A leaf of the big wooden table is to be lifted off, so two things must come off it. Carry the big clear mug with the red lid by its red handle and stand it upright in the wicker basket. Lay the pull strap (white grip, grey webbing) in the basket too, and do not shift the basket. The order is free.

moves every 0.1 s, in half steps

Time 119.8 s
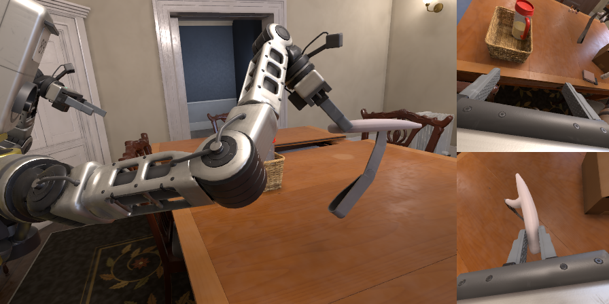C515 R557524383564576485478500403020e499527339 L397517459583555506517485403110e308538478

R457460529499496498500e487450500
R444462535499494498500e483442499
R426464549499492496500e477436501
R411474556500488494500e478444503
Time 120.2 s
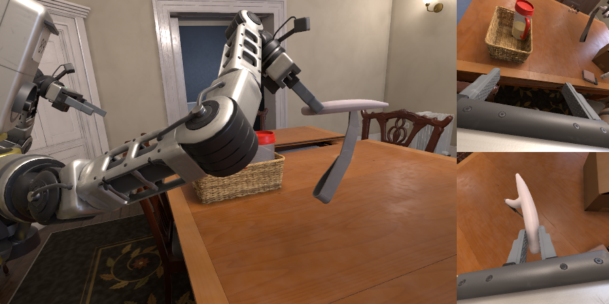C515 R544516392566574488482500402020e496515339 L397517459583555506517485403110e307538478

R408486559500486494500e482454508
R409496563499484496500e485458518
R408500568499484496500e486460528
R410502573501482496500e489466537
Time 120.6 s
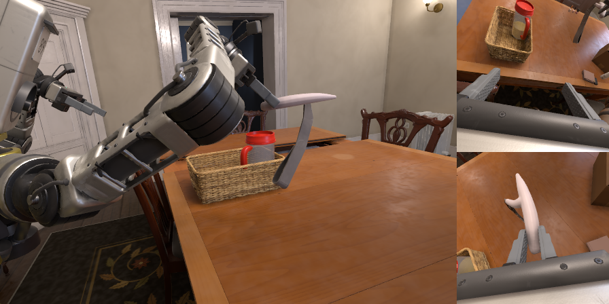C515 R527514403570571494492500400020e492505343 L397516459583555506517485403110e307538478

R414502579501480496500
R420500583501478496500
R424498588500476494500
R427500591500474494500
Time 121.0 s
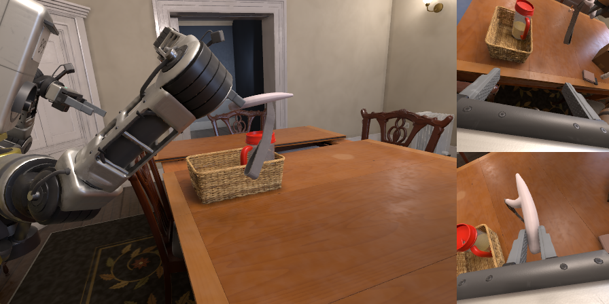C515 R506514422574567506508500400020e488497354 L397516459583555506517485403110e307538478

R430500596501472496500e472466557
R437500598503470495500e471470558
R441498601503470495500
R444498605503468495500
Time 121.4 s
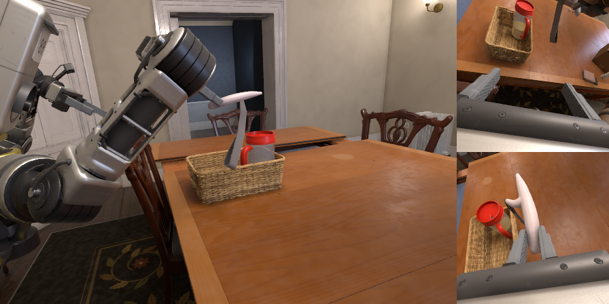C515 R492514443573564522529499404020e482491367 L397516459583555506517485403110e308538478

R447500608503468495500
R449504607504468494500
R449510607504468494500
R449520603504470494500e473504559
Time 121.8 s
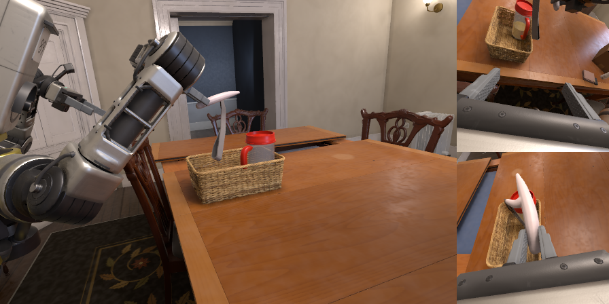C515 R481515466568561539550499414020e477490381 L397516459583555506517485403110e308538478

R450534598504472494500e475508559
R455554586503478497500
R460574572501484497500
R467590555501490497500
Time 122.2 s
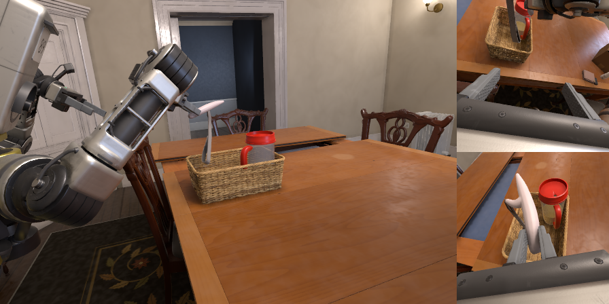C515 R470526485563559551564499423020e472493394 L397516459583555506517485403110e308538478

R474600538502494499500
R490604528
R511600526e504538532
R543582524499500503500e516536516
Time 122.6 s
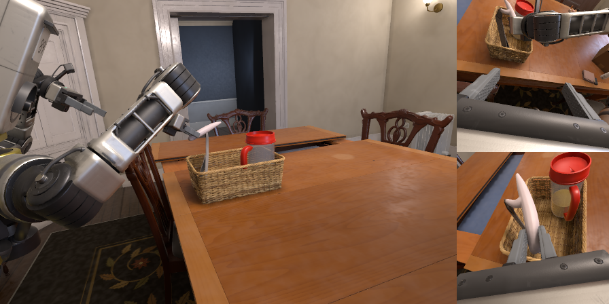C515 R468548492562558553566499424020e472501403 L397516459583555506517485403110e308538478

R578556519497500503500e531534498
R598546516495500504500e535536493
R598554516492502501500
R588568520489502499500
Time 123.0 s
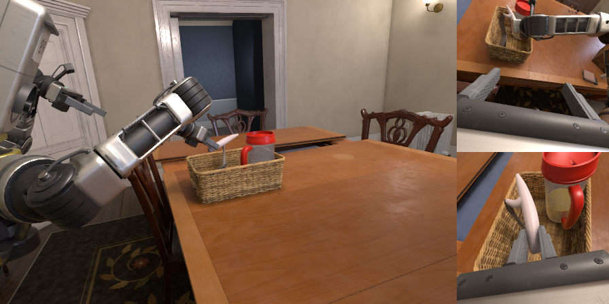C515 R486561496561562550565498424020e478510403 L397516459583555506517485403110e308539478

R578576521489502497500
R568586520487502498500
R552594519485502501500
R534594514486500502500
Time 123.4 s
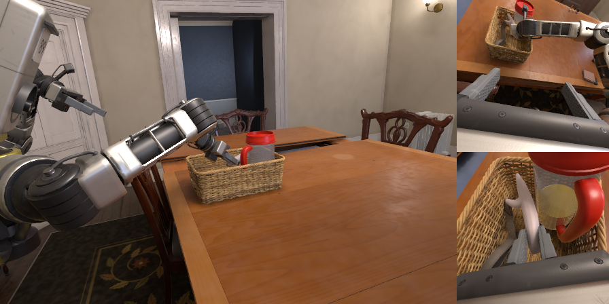C515 R501579501562566542564489424020e479522409 L397516459583555506517485403110e308538478

R517588507489500506500
R506572504493500504500
R501554502497500503500
R498540501497500503500
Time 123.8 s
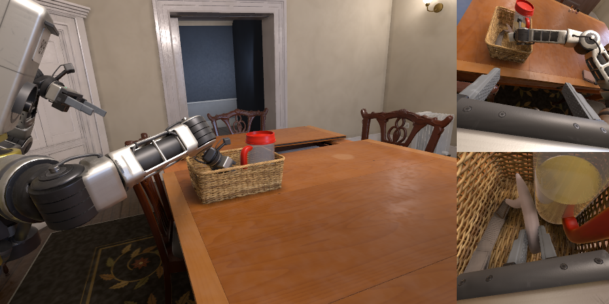C515 R504595502560571538564487424020e478531413 L397516459583555506517485403110e308538478

R498532501
R499522503499500503500
hold
hold
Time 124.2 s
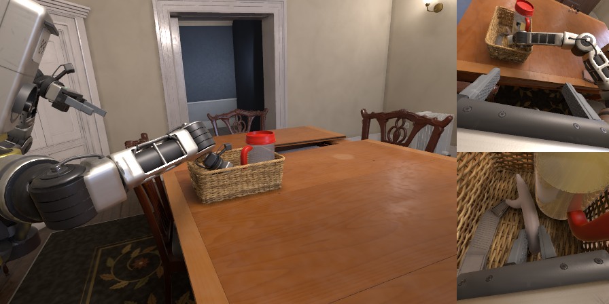C515 R504600502558572537564487425020e477534414 L397516459583555506517485403110e308538478

R499500498500500500522
hold
hold
hold
hold
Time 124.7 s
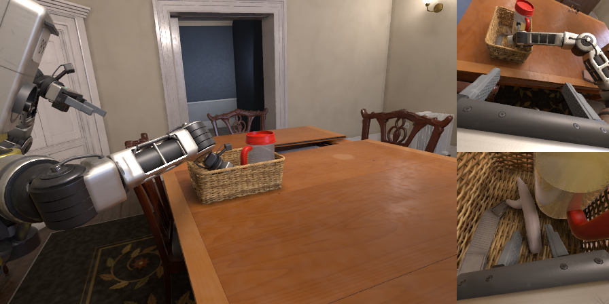C515 R504600502558572537564487425042e477534414 L397516459583555506517485403110e308538478

R497486499
R495468497
R490442495
R484424490
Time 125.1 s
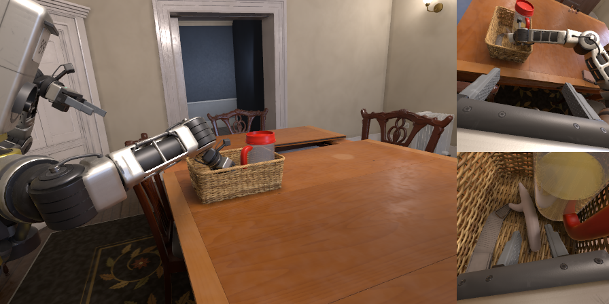C515 R503593501558572537564487425042e478530413 L397516459583555506517485403110e308538478

R483406487
R480398483500500500540
R478396478500500500540
R475398468500500500540e504438467
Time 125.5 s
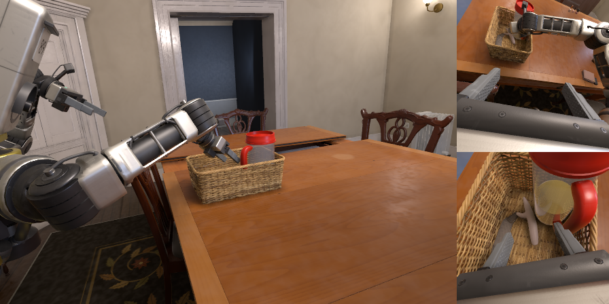C515 R498572498558572538564487425082e480519407 L397516459583555506517485403110e308538478

R474402458500500500528e504438461
R473408448
R470416440
R468418435
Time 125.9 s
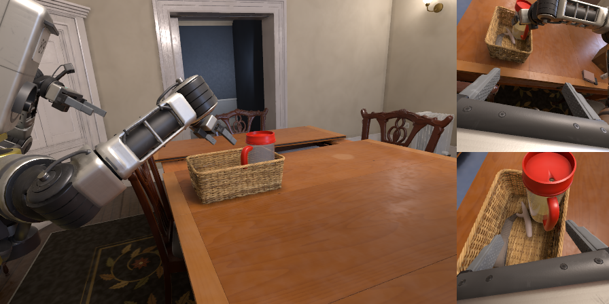C515 R492552487558572538565487425110e481506397 L397516459583555506517485403110e307538478

R471426436
R476438445
R482454458
R486468471
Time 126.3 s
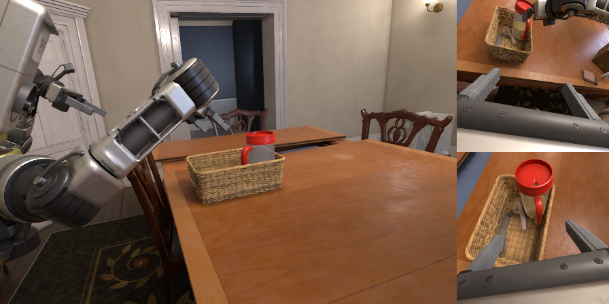C515 R487538475558572538565487425110e483500387 L397516459583555506517485403110e307538478

R493482484
R496492495
hold
hold
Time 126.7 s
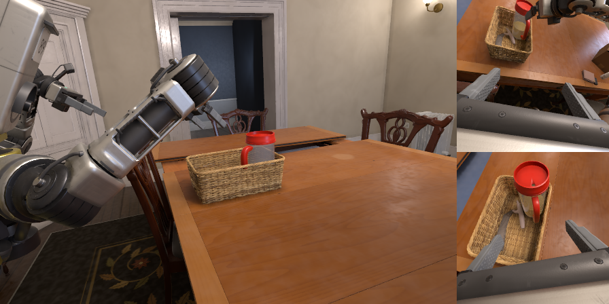C515 R486535473558572538564487425110e483499386 L397516459583555506517485403110e308538478

hold
hold
hold
hold
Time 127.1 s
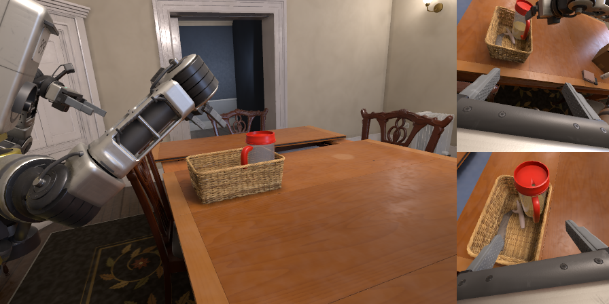C515 R486535473558572538564487425110e483499386 L397516459583555506517485403110e308538478

hold
hold
hold
hold
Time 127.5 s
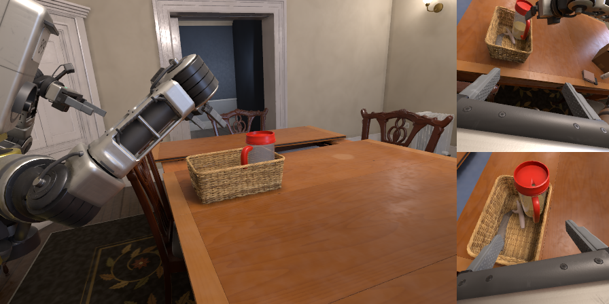C515 R486535473558572538564487425110e483499386 L397516459583555506517485403110e308538478

done
